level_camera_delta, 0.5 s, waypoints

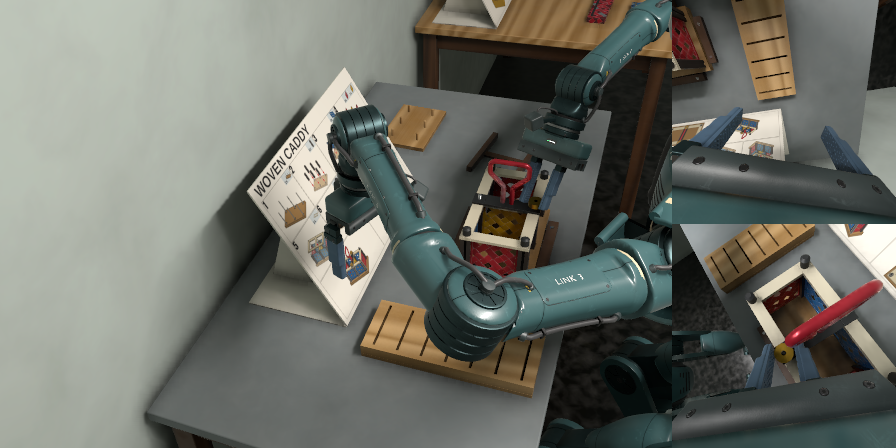R 293 829 1042, -35 85 -40, -74 1 67, 28. L -9 740 837, 0 100 0, -70 0 -72, 110. Base. Camera 954, -5 63 77, 100 8 0

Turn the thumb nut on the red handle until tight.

R501500500501560500472 L500500500 B500500500
